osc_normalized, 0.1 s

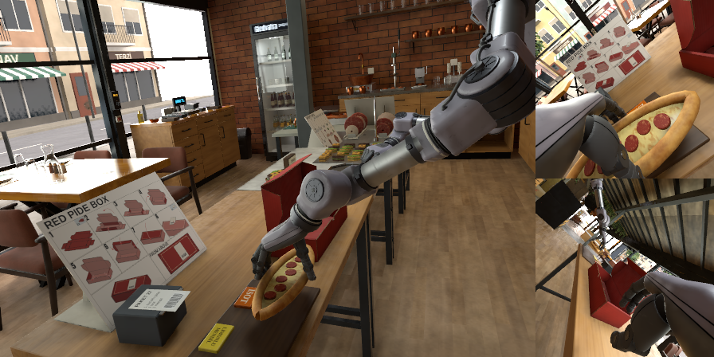R 497 -46 926, 30 48 -82, 9 84 53, 40, tips 15 20 124, 23 74 125, 5 74 125, -11 40 66, -27 37 59. L 341 647 917, 0 1 -100, -96 -29 -1, 90, tips 15 10 124, 25 -95 126, 5 -96 125, -15 -96 122, -37 -89 109. Base. Camera -157 1206 1339, 66 -70 -27, -75 -65 -11

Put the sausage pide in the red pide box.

[0.000, 0.000, 0.000, 0.000, 0.000, 0.000, 0.17, 0.000, 0.000, 0.000, 0.000, 0.000, 0.000, 0.000, 0.000, 0.000, 0.000, 0.000, 0.000, 0.000, 0.000, 0.000, 0.010, -0.130, 0.009, 0.000, 0.000, 0.000, -0.57, 0.000, 0.000, 0.000, 0.000, 0.000, 0.000, 0.000, 0.000, 0.000, 0.000, 0.000, 0.000, 0.000, 0.000, 0.000, 0.000, 0.000, 0.000]
